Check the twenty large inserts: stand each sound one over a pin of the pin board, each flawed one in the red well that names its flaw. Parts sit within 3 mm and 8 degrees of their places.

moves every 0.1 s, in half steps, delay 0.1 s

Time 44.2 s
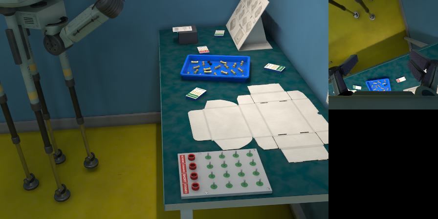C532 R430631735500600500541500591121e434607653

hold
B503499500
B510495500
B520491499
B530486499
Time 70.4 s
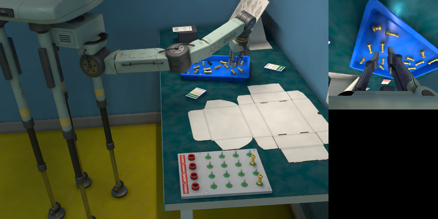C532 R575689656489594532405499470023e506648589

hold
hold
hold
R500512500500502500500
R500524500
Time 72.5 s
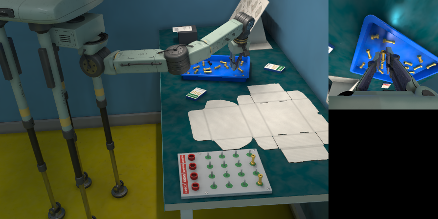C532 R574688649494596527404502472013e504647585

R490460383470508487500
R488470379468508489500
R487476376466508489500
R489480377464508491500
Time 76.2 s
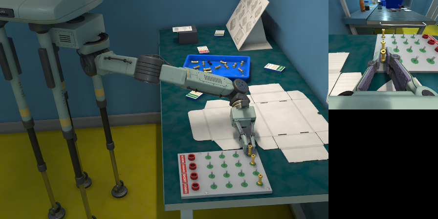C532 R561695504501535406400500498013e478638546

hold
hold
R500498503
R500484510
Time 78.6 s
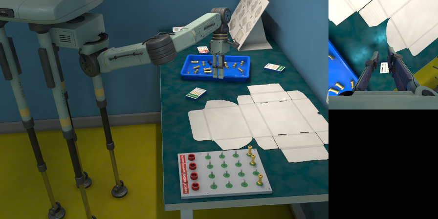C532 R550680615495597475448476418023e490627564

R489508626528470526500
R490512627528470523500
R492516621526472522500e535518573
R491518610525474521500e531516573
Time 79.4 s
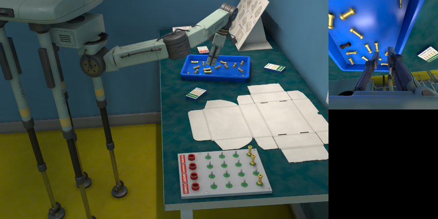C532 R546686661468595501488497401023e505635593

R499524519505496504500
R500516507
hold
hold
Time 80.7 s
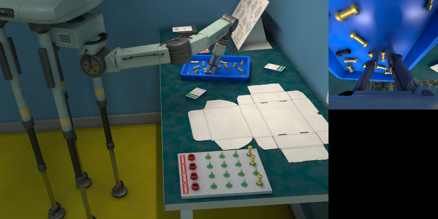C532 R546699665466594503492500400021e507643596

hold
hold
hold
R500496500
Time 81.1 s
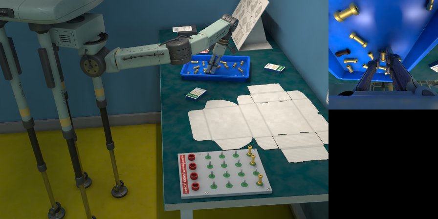C532 R546699665466594503492500400014e507643596

R500480497501500498504
R500462493
R503448470506500495500
R504442444510500493500
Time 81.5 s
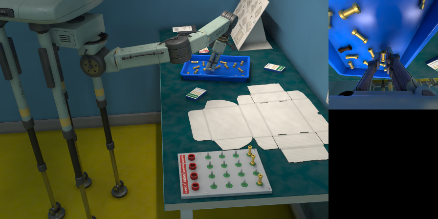C532 R546694664467594504492501400013e506641595

R505444409517500487500
R507450386522500484500
R508460372523500482500
R509468370521498481500
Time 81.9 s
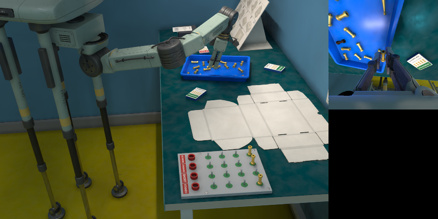C532 R548682644477596516492515401013e499636575

R507474366521498475500
R506480368519498474500
R507484366517500473500e413532403
R509486367516500472500e415540417
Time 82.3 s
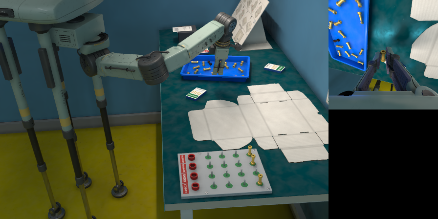C532 R549677615495595530498530405013e482639549

R508488364513500470500
R507490366511500468500
R506494370509500467500
R508496369508500466500
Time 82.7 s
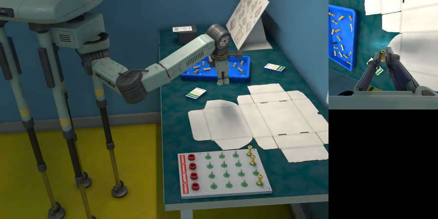C532 R551675587516591539506539408013e463647533

R507496366506502465500
R508498372505502466500
R507500366502504464500
R508502369500504463500
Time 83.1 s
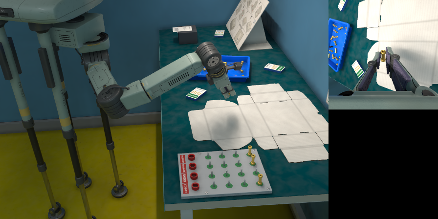C532 R552674559538582543516540410013e447657526

R506502370497504463500
R508504372495506464500
R508508369493506462500
R508510369492508464500
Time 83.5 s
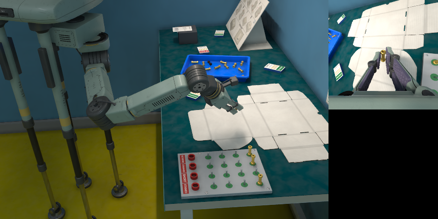C532 R554675531560569540523533409013e436666524

R510512373489508464500
R510512373487508463500
R508516374486510465500
R509520377485512466500
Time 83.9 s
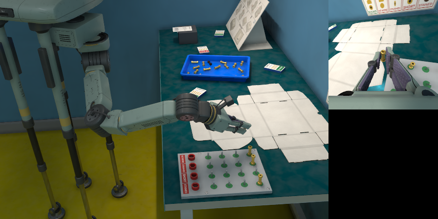C532 R555677503578553532525520405013e433675524

R509524390484510471500
R509526404486510475500
R509528424487508480500
R507528443491508486500
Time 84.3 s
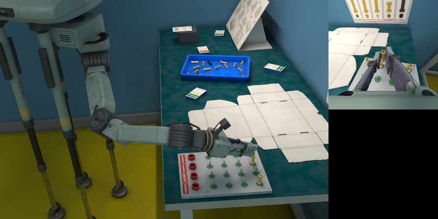C532 R556683481590539522521505402013e436680526

R507528468494506491500
R504526488
R502514497
hold
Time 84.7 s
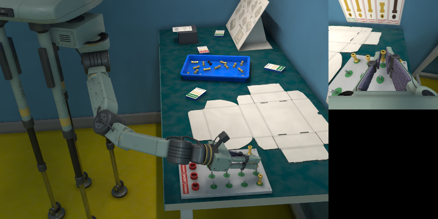C532 R557688474592534517518500402013e439682528

hold
hold
R500504503
R500508503
R502514501
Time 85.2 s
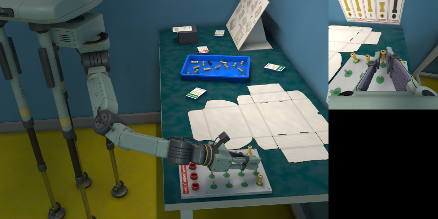C532 R557689475592535517518500402013e439683528

R502516501
R500522500
R499528502
R499520502
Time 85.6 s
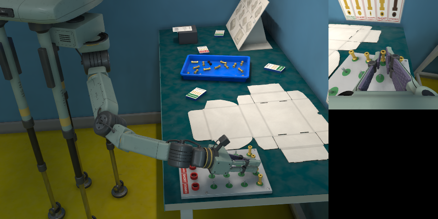C532 R557692475592534517518500402013e439684528

R499512502500498500510
R499506502500498500509
hold
hold
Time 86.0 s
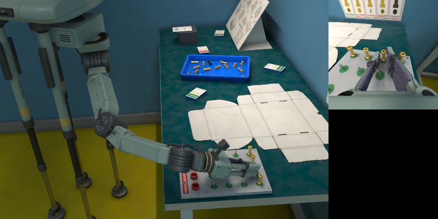C532 R557695475592534518519500402020e439686529

R500498500
R494484501
R488470506500500503500
R484458528500496507500
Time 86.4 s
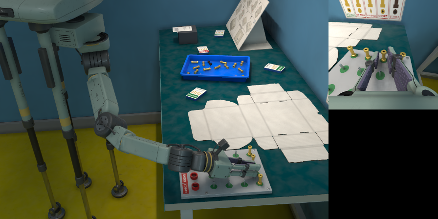C532 R557694475592534518519500402023e439685529

R484458555498490513500
R483462584497486520500
R480466607498482526500
R480474617497480528500
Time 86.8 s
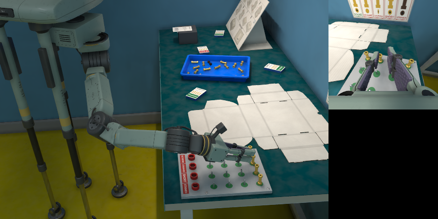C532 R554686486588543522524501403023e432683527

R482478621494480528500e487476490
R482482626493478530500
R484484623493478530500
R483486627493478530500
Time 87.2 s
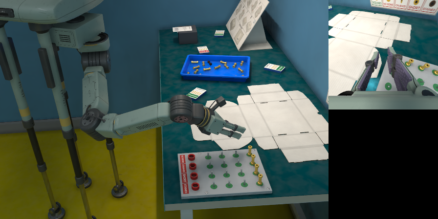C532 R550681511573560531537503407023e428678524

R483488627491480528500
R485490628489480529500
R486492626487480528500
R486492629487478528500
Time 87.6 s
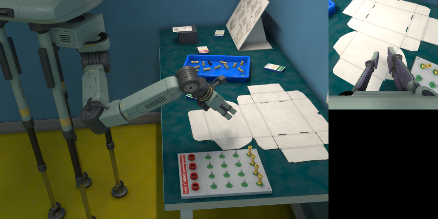C532 R546679537555576535548506413023e430669523

R484494625487480528500
R486494626485480526500
R485496628484480525500
R485498628483482523500
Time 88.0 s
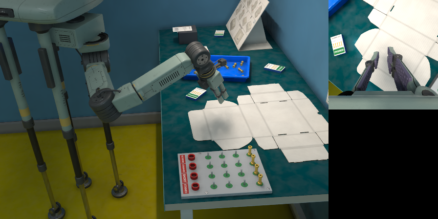C532 R543677564533588533559507420023e441657524

R485500628482482521500
R484500625482482521500e591452545
R485502628479482522500e596452556
R485504631477482521500e602450571
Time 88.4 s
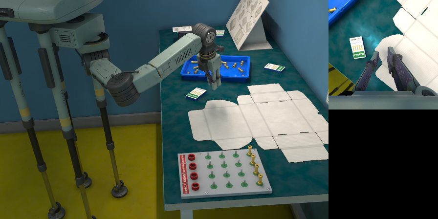C532 R540677591515596523568507427023e458646531

R486504626479482519500e599454581
R484506630478480516500e598458593
R484508630476482515500e594464605
R484510630476482515500
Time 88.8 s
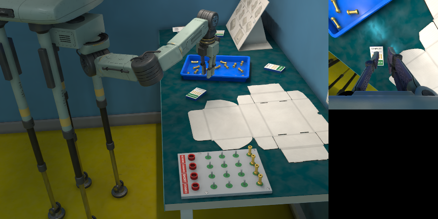C532 R537678618498600507577506436023e479636547

R484512630476482515500
R484516625476482512500
R484518620476484509500e552468638
R485520611480486507500e537470632
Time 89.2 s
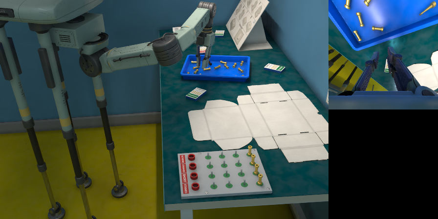C532 R533681646488599488584504446023e497631574

R488520593482488504500
R490526574486488505500
R491528556490492503500
R495528534494496501500
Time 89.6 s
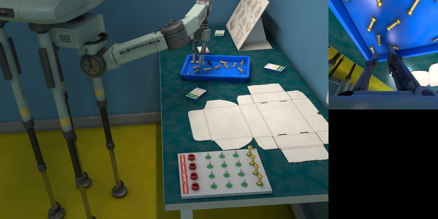C532 R530685666485595472589501454023e504628600

R498524516
R501516506500498500500
hold
hold
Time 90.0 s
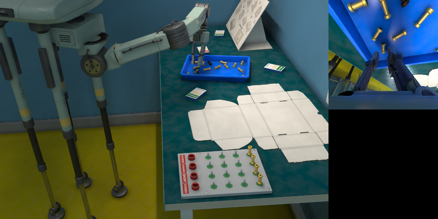C532 R530690671485594469590500456023e505630606

hold
R500512500
R500524500
R501534498
R501534498
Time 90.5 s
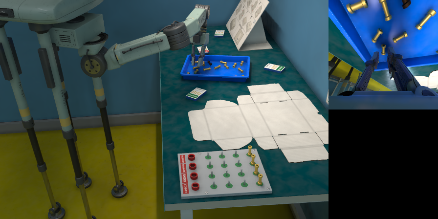C532 R530693671485594470590500456023e506632606

R500528500
R499518502500500500486
R500508500
hold
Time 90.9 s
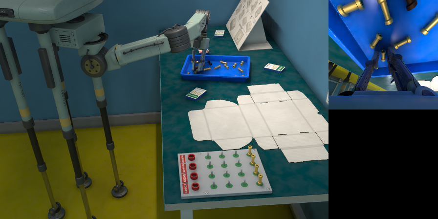C532 R530699671485594469590500456022e506634606

hold
hold
hold
R500498500
